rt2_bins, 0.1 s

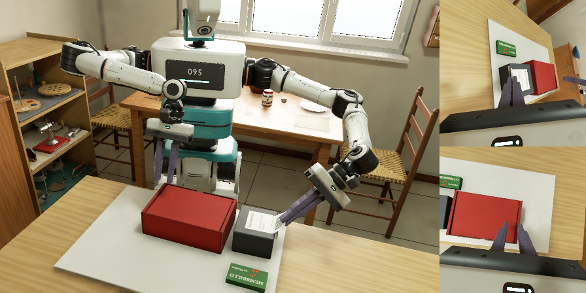R 464 -37 153, 33 -7 -94, -20 -98 0, 27. L 548 319 113, 25 -70 -67, -11 -70 70, 2. Base. Camera 1290 175 733, -87 -6 -49, -9 99 5

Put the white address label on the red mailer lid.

0 128 128 128 128 128 128 201 128 128 128 128 128 128 255 128 128 128
